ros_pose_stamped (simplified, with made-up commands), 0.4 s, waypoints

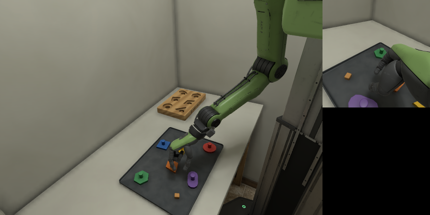R 351 -171 66, 23 34 -91, 87 -50 3, 14, tips 15 27 124, 15 67 125, 6 44 74, -10 40 66. Base. Camera 550 264 632, -28 -81 -52, -92 38 -9
pose: {position: {x: 0.3514, y: -0.1711, z: 0.0660}, orientation: {x: -0.845, y: -0.491, z: -0.190, w: 0.092}}
gripper: {position: 0.0136}
thumb: {thumb_x: 0.0146, thumb_y: 0.0268, thumb_z: 0.1239}
index: {index_x: 0.0153, index_y: 0.0670, index_z: 0.1253}
middle: {middle_x: 0.0065, middle_y: 0.0437, middle_z: 0.0742}
ring: {ring_x: -0.0099, ring_y: 0.0403, ring_z: 0.0659}
base: {forward: 0.0000, left: 0.0000, turn_left: 0.000}

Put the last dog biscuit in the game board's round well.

pose: {position: {x: 0.3885, y: -0.1203, z: 0.0498}, orientation: {x: -0.824, y: -0.534, z: -0.169, w: 0.092}}
gripper: {position: 0.0135}
thumb: {thumb_x: 0.0148, thumb_y: 0.0276, thumb_z: 0.1239}
index: {index_x: 0.0152, index_y: 0.0672, index_z: 0.1253}
middle: {middle_x: 0.0064, middle_y: 0.0437, middle_z: 0.0745}
ring: {ring_x: -0.0098, ring_y: 0.0402, ring_z: 0.0656}
